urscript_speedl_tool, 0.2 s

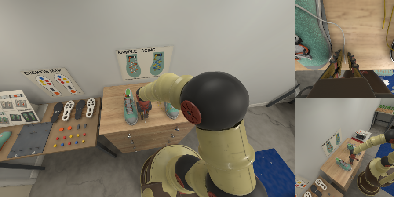R -20 752 368, 0 100 1, 98 0 19, 18. Camera 1731, 0 82 58, 100 -1 0

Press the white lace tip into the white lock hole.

speedl(in_tool([-0.013, -0.002, 0.042, 0.00, -0.02, -0.11]), a=5)
rq_move(220)
